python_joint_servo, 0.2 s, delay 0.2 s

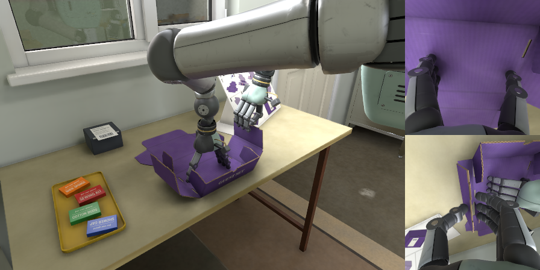R joints 87 42 -102 114 -63 -11 79, 488 -116 137, 13 23 -96, 16 96 25, 14, tips 0 -17 143, 23 14 145, 0 15 145, -23 15 146. L joints 79 12 -109 76 -66 -6 53, 530 51 17, 0 -1 -100, 20 98 0, 126, tips 0 76 145, 23 -74 147, 0 -74 147, -23 -74 147. Torso joints 768. Base. Camera 35 621 544, 59 -66 -46, -75 -66 -2
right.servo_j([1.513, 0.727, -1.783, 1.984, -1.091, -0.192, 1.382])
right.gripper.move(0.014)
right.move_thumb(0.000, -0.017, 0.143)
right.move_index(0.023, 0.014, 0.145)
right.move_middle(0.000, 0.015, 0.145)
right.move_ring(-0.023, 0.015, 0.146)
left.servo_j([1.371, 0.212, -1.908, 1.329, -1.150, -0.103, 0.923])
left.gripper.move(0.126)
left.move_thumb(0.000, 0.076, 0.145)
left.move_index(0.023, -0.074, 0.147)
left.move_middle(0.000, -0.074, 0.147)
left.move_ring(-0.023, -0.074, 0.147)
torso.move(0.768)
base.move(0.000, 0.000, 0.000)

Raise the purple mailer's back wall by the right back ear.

right.servo_j([1.589, 0.734, -1.788, 1.836, -1.151, -0.013, 1.276])
right.gripper.move(0.029)
right.move_thumb(0.000, -0.024, 0.145)
right.move_index(0.023, 0.023, 0.147)
right.move_middle(0.000, 0.023, 0.147)
right.move_ring(-0.023, 0.022, 0.147)
left.servo_j([1.365, 0.188, -1.942, 1.305, -1.131, -0.103, 0.926])
left.gripper.move(0.117)
left.move_thumb(0.000, 0.069, 0.148)
left.move_index(0.023, -0.071, 0.148)
left.move_middle(0.000, -0.073, 0.147)
left.move_ring(-0.023, -0.072, 0.147)
